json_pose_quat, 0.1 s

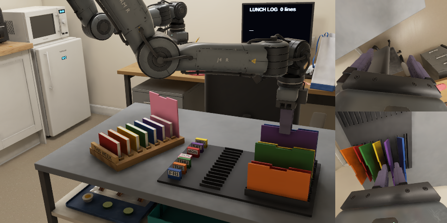R 540 -350 993, -1 0 -100, 77 63 0, 20. L 555 350 1048, 0 0 -100, 0 100 0, 94. Base. Camera -128 -1056 1410, 38 85 -36, 91 -42 -4
{"right": {"position": [0.540, -0.350, 0.993], "rotation": [0.003, -0.428, -0.904, 0.000], "gripper": 0.020}, "left": {"position": [0.555, 0.350, 1.048], "rotation": [0.000, 0.000, 1.000, 0.000], "gripper": 0.094}, "base": [0.000, 0.000, 0.000]}

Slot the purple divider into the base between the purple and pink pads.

{"right": {"position": [0.541, -0.350, 0.982], "rotation": [0.002, -0.428, -0.904, 0.000], "gripper": 0.000}}
